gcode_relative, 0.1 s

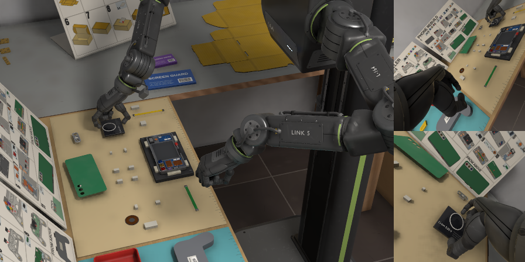R 552 -168 18, -2 1 -100, 100 -2 -2, 39, tips 13 4 96, 13 75 97, 5 36 62, -8 34 55, -18 33 50. L 397 271 127, 0 0 -100, -92 38 0, 1, tips 14 -29 91, 15 -49 92, 6 -36 62, -8 -34 55, -18 -33 49. Base. Camera 749 1248 1084, -24 -75 -61, -95 31 0

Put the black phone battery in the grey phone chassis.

T1 G91 G1 X-0.4 Y0.5 Z-1.0 A0.0 B0.0 C0.0 S38.8
T2 G91 G1 X0.0 Y0.0 Z0.0 A0.0 B0.0 C0.0 S0.7
